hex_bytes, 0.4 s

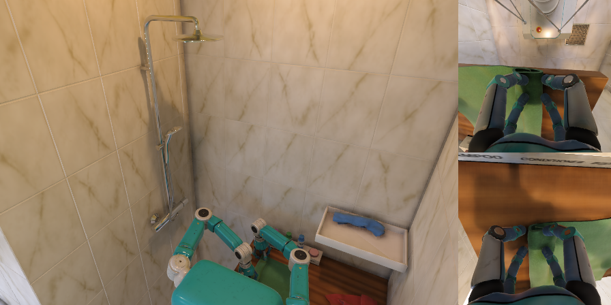R 188 1329 1153, 14 99 -7, 28 -11 -95, 41, tips 0 -28 123, 26 0 123, 0 27 122, -26 0 123. L 98 1330 978, 15 98 -8, -95 12 -28, 33, tips 0 24 122, 22 0 121, 0 -23 121, -23 0 121. Base. Camera 1357, 0 49 87, 100 0 0

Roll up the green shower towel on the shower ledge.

7F77FF8777F2817801A6C8008008008008008008008008008008008007FD80D879800800800A2E80083980F86280081B8007A481D7B680081A800800800
